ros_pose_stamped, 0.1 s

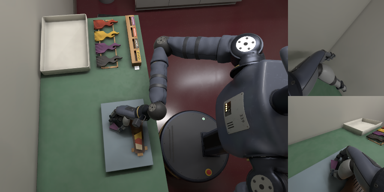R 549 7 49, 41 47 -78, 75 -66 0, 17, tips 15 24 124, 15 68 125, 6 43 72, -10 40 63, -21 39 57. L 510 341 348, 93 -30 -19, -32 -94 -8, 96, tips 15 12 123, 21 -106 124, 4 -106 125, -13 -107 122, -28 -104 102. Base. Camera 477 187 906, -6 -35 -93, -100 -1 7
right_pose: {position: {x: 0.5491, y: 0.0072, z: 0.0488}, orientation: {x: -0.859, y: -0.389, z: -0.302, w: 0.138}}
right_gripper: {position: 0.0170}
right_thumb: {thumb_x: 0.0151, thumb_y: 0.0236, thumb_z: 0.1242}
right_index: {index_x: 0.0154, index_y: 0.0679, index_z: 0.1253}
right_middle: {middle_x: 0.0065, middle_y: 0.0434, middle_z: 0.0719}
right_ring: {ring_x: -0.0096, ring_y: 0.0404, ring_z: 0.0633}
right_little: {little_x: -0.0210, little_y: 0.0392, little_z: 0.0571}
left_pose: {position: {x: 0.5095, y: 0.3408, z: 0.3478}, orientation: {x: 0.757, y: -0.150, z: 0.632, w: 0.074}}
left_gripper: {position: 0.0960}
left_thumb: {thumb_x: 0.0150, thumb_y: 0.0120, thumb_z: 0.1231}
left_index: {index_x: 0.0211, index_y: -0.1057, index_z: 0.1242}
left_middle: {middle_x: 0.0040, middle_y: -0.1062, middle_z: 0.1253}
left_ring: {ring_x: -0.0126, ring_y: -0.1069, ring_z: 0.1215}
left_little: {little_x: -0.0282, little_y: -0.1044, little_z: 0.1022}
base: {forward: 0.0000, left: 0.0000, turn_left: 0.000}

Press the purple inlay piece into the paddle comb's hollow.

right_pose: {position: {x: 0.5450, y: 0.0072, z: 0.0687}, orientation: {x: -0.851, y: -0.404, z: -0.304, w: 0.143}}
right_gripper: {position: 0.0020}
right_thumb: {thumb_x: 0.0161, thumb_y: 0.0416, thumb_z: 0.1202}
right_index: {index_x: 0.0174, index_y: 0.0509, index_z: 0.1203}
right_middle: {middle_x: 0.0065, middle_y: 0.0434, middle_z: 0.0689}
right_ring: {ring_x: -0.0096, ring_y: 0.0404, ring_z: 0.0603}
right_little: {little_x: -0.0200, little_y: 0.0392, little_z: 0.0551}
left_pose: {position: {x: 0.5094, y: 0.3408, z: 0.3479}, orientation: {x: 0.757, y: -0.151, z: 0.632, w: 0.074}}
base: {forward: 0.0001, left: 0.0000, turn_left: 0.000}
